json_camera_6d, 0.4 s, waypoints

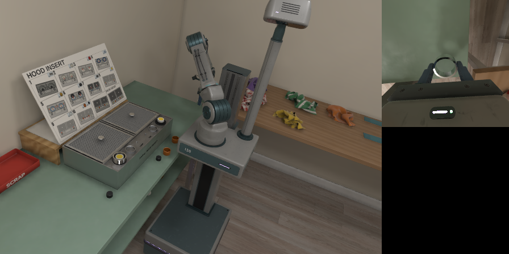R 71 -172 1945, -17 81 56, 42 -45 78, 57. Base. Camera 1834, 16 -82 -56
{"arm": {"position": [0.071, -0.172, 1.945], "rotation": [-0.889, -0.373, 0.265, 0.424, -0.452, 0.785], "gripper": 0.057}, "base": [0.000, 0.000, 0.000]}

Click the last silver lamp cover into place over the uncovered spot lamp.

{"arm": {"position": [0.058, -0.232, 1.858], "rotation": [-0.895, -0.363, 0.261, 0.414, -0.456, 0.787], "gripper": 0.047}, "base": [0.000, 0.000, 0.000]}
